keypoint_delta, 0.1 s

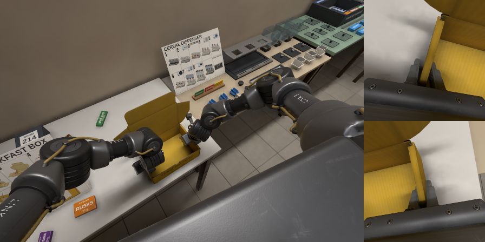R 27 773 444, -23 91 34, 83 0 56, 9. L -178 779 303, -33 92 21, 79 14 60, 21. Base. Camera 802, 0 81 58, 100 0 0

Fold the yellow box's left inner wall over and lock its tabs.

R500502501504500502496500498 L502520499488494502496495507 B500500500
